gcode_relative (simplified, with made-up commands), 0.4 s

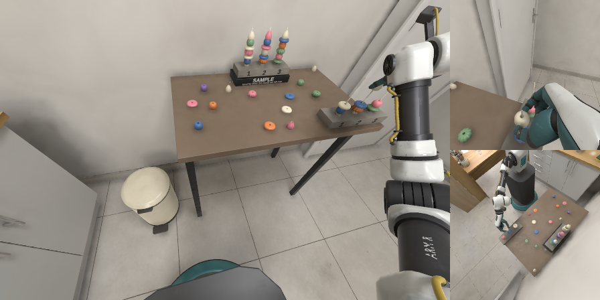R 567 -651 150, 56 3 -83, 5 -100 0, 14, tips 15 27 124, 15 67 125, 7 45 63, -10 42 56, -22 42 51. Base. Head -14 37. Camera 206 -26 409, 59 -19 -79, -24 -97 6

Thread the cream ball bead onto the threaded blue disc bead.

G91 G1 X0.6 Y-0.4 Z-43.2 A0.0 B0.0 C0.0 S0.0
M100 (ring) 0.4 1.1 -0.7
